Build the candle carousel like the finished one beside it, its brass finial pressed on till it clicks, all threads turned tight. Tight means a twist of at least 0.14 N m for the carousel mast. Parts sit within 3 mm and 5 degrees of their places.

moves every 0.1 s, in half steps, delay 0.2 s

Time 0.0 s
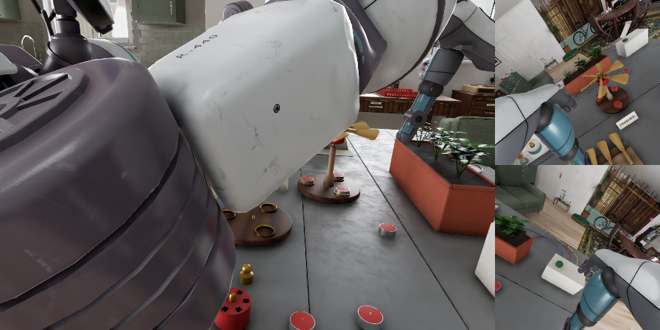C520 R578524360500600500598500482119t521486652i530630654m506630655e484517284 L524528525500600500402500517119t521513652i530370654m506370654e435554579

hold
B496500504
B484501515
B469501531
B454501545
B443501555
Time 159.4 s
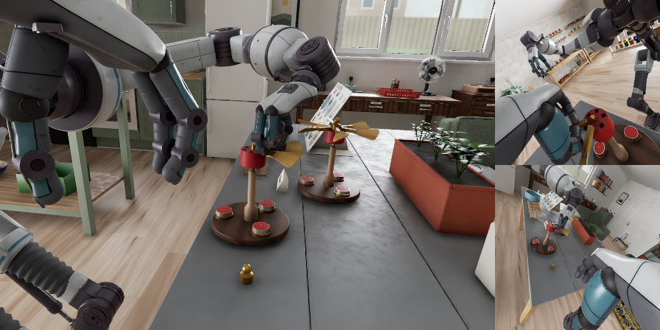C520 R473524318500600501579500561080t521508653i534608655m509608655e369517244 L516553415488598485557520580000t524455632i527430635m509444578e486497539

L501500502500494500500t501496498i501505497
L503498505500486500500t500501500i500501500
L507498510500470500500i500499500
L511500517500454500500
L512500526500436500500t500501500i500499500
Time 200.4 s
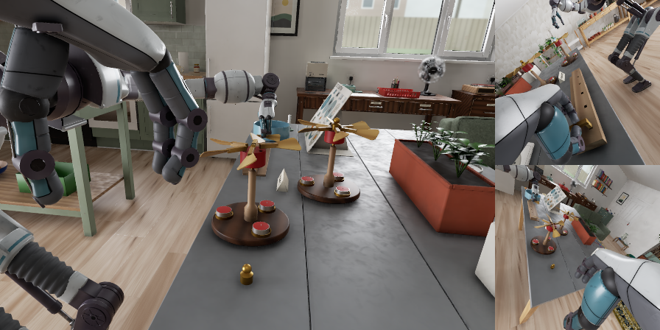C520 R474524318500600500579500561080t521508653i534608655m509608655e369517244 L524588590499600495498505600000t525455632i528430635m509446585e427538582

L495426393499510498500m500499497
L493426387499512498500
L493428387498510497500e493476504
L493428387496510498500m500499499e503488501
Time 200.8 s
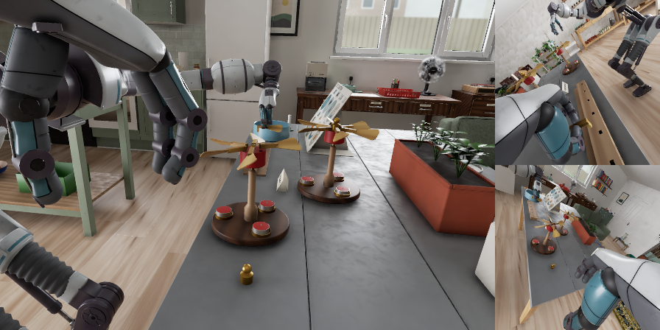C520 R473524318500600500579500561080t521508653i534608655m509608655e369517244 L523574574499600495504505600000t525455632i528430635m509446581e422531584

L495426389496510498500
L496428388497512499500
L496428388497512499500
L496430388497510499500
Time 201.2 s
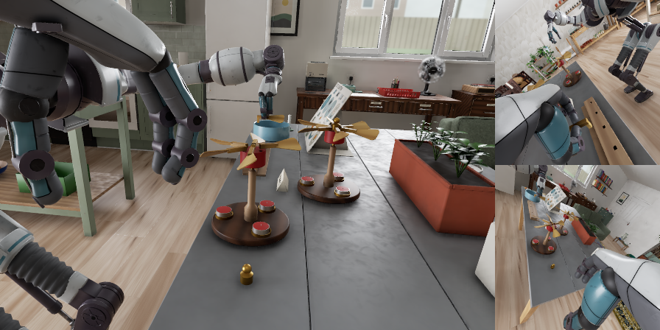C520 R473524318500600500579500561080t521508653i534608655m509608655e369517244 L522559551501600495511505599000t525455632i528430635m509445579e423529584

L493432387499510498500
L493444383499510498500
L495462379497512499500e566536466
L495482375497512499500e567532464
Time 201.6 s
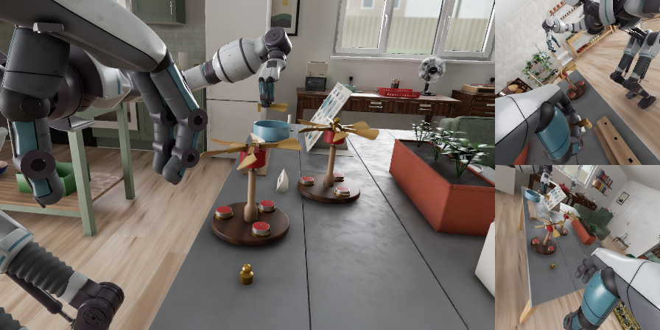C520 R474524318500600500579500561080t521508653i534608655m509608655e369517244 L522546531501600495517505598000t525455632i528430635m509444579e433537580

L494494370497510499500e566536459
L493502368497510499500e569536455
L495500367497510499500e573532450
L495502367497510499500e576530444
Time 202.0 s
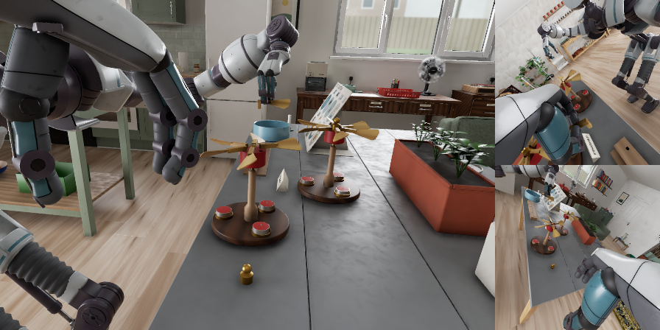C520 R474524318500600500579500561080t521508653i534608655m509608655e369517244 L520540503502600495526505596000t525455632i528430635m509444579e447544572

L495500367497510499500e577526438
L495500367497510499500
L493500368497512499500
L493502368497512499500
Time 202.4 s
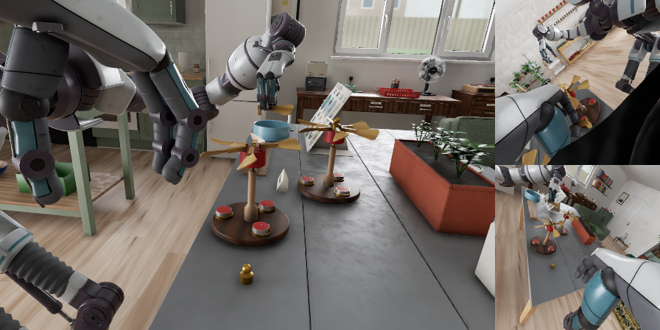C520 R474524318500600500579500561080t521508653i534608655m509608655e369517244 L519540479502600494532505595000t525455632i528430635m509444579e463550561

L495500367499510498500
L495500367499510498500
L494500366496510498500
L493500368496510498500e563504406
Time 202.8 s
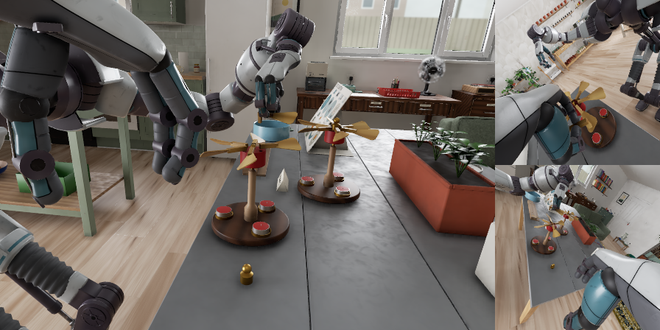C520 R474524318500600500579500561080t521508653i534608655m509608655e369517244 L518540449502600494540505591000t525455632i528430635m509444579e479554545

L494514385497510499500e549506421
L495538412499508498500
L499548448497506499500
L501530480
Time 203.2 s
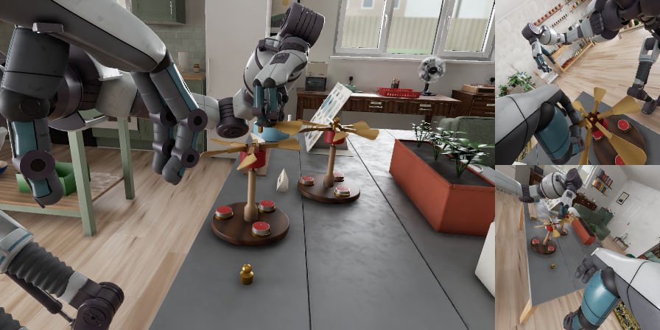C520 R474524318500600500579500561080t521508653i534608655m509608655e369517244 L517540423502600493547505588000t525455632i528430635m509444579e492555526

L501508497
hold
hold
L503504501496500501500
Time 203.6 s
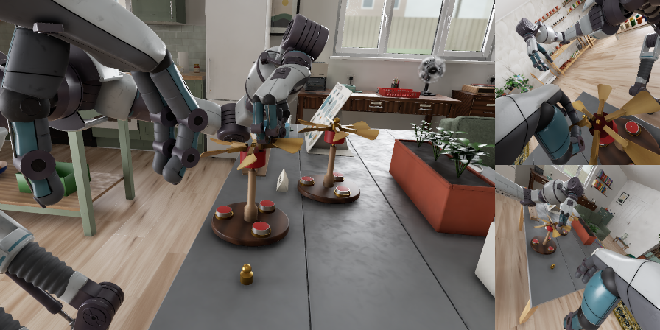C520 R474524318500600500579500561080t521508653i534608655m509608655e369517244 L517546416502600492549506587000t525455632i528430635m509444579e493559522

L506510501493500500500
L504512502493500500500
L501512502
L500512500
